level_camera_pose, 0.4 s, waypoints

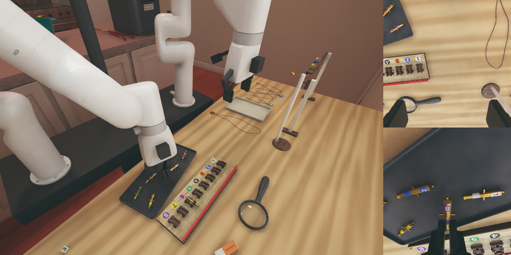R -84 487 361, 14 96 -23, 85 0 53, 6. L 145 290 518, 0 100 0, 70 0 71, 89. Camera 545, 0 65 76, 100 -1 0
R479622340514596477585500553006 L536573379500600500570500571089

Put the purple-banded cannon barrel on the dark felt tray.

R479624340514596477585500553000
